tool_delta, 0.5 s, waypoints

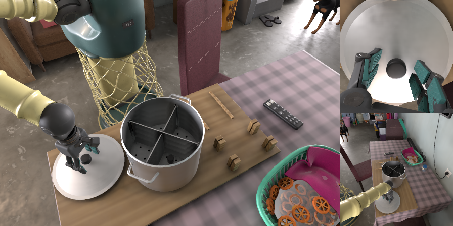R -308 693 348, 0 100 1, -37 0 -93, 66. Camera 755, -2 79 62, 100 2 0

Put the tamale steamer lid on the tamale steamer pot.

R500500500500501500437
